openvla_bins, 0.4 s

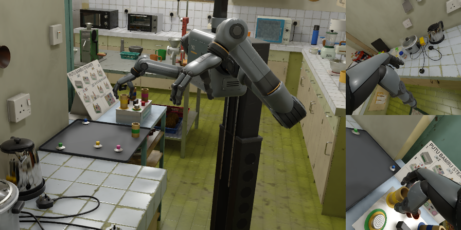R -270 -103 2189, -6 94 33, -100 -4 -6, 56, tips 16 10 123, 27 83 125, 6 83 125, -13 41 64. L 59 -53 1168, -5 94 33, 92 -8 38, 96, tips 17 13 122, 29 -106 123, 6 -107 125, -18 -107 121. Base. Camera 791, 5 -94 -33

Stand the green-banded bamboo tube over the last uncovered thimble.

128 115 122 129 127 127 151 128 128 128 128 128 128 128 128 128 128 128 129 128 128 128 128 128 128 255 128 128 128 128 128 128 128 128 128 128 128 128 128 128 128
